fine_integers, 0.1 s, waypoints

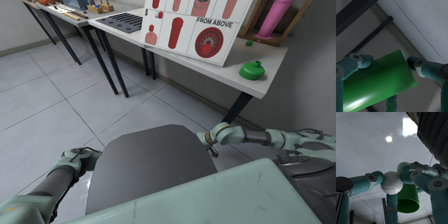R 307 -219 405, 27 35 -89, 5 92 38, 28, tips 0 -23 146, 19 11 146, -19 11 146. L 386 -101 297, 32 -89 -33, 3 36 -93, 58, tips 0 33 145, 33 -20 146, -34 -21 146. Base. Head -15 52. Camera 95 -21 1040, 59 -16 -79, -26 -97 0
30674,-21938,40452,1469,28218,5454,2815,0,-2254,14591,1883,1091,14617,-1899,1095,14603,38556,-10076,29663,-2298,23379,-16169,5814,0,3313,14549,3282,-2003,14619,-3363,-2096,14615,0,0,0,-2618,9092

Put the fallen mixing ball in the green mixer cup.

34607,-18851,45452,1808,27749,6598,1348,0,-896,13959,76,96,13706,-197,11,13704,38492,-10041,29441,-2313,23399,-16134,4314,0,2129,14159,-416,-935,13022,420,-1041,12921,-33,-1,10,-2623,9094
